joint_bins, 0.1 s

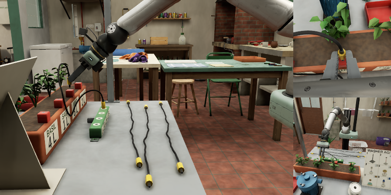R joints 19 51 10 75 24 10 -39, 819 -146 155, 73 0 -68, 0 -100 0, 13. Torso joints 495. Base. Camera 579 821 316, -2 -97 -24, -100 3 -1

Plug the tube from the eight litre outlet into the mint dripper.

128 129 127 128 128 128 128 0 128 128 128 128
